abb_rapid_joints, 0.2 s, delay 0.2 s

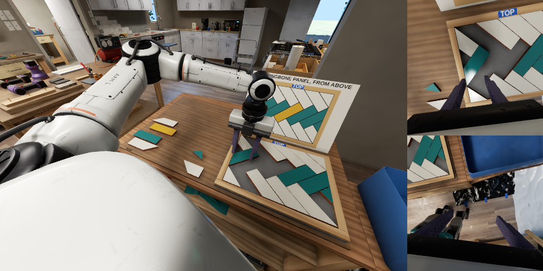R joints -14 126 33 119 -52 85 -137, 345 -293 252, 0 0 -100, 0 -100 0, 128. L joints 105 42 -108 99 100 -80 72, 478 206 92, 0 -1 -100, 32 -95 1, 56. Torso joints 397. Base. Head 46 42. Camera 128 60 493, 52 53 -67, 72 -70 0
T_ROB_R: MoveAbsJ [-14.1,126.3,32.9,119.1,-52.3,84.9,-137.5], vmax, fine, tool0;
T_ROB_R: g_MoveTo 128.0;
T_ROB_L: MoveAbsJ [104.9,42.3,-108.3,98.6,99.9,-79.8,72.2], vmax, fine, tool0;
T_ROB_L: g_MoveTo 56.4;
Set_torso [397.4];
Set_base [0.0,0.0,0.0];
Set_head [45.8,42.0];

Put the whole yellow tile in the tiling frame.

T_ROB_R: MoveAbsJ [-14.1,126.4,32.9,119.0,-52.2,85.0,-137.5], vmax, fine, tool0;
T_ROB_L: MoveAbsJ [105.7,60.3,-108.4,102.3,96.5,-83.9,34.8], vmax, fine, tool0;
